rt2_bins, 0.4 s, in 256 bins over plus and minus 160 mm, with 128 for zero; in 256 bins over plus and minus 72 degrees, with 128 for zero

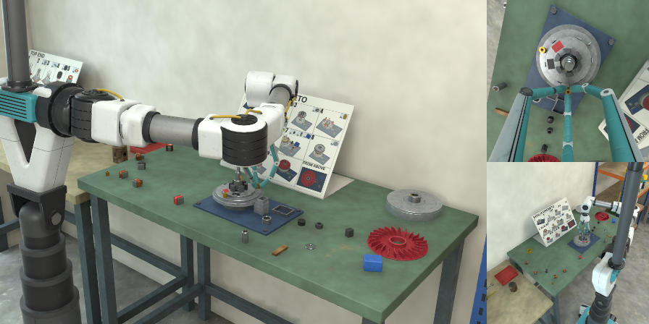R 431 -438 81, 0 0 -100, 98 -22 0, 8, tips 0 -9 199, 8 6 199, -10 6 199. Base. Camera -921 -1222 791, 79 49 -38, 53 -85 1

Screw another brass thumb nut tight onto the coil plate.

0 128 129 127 128 128 128 255 128 128 128 129 127 129 129 129 128 128 128 128
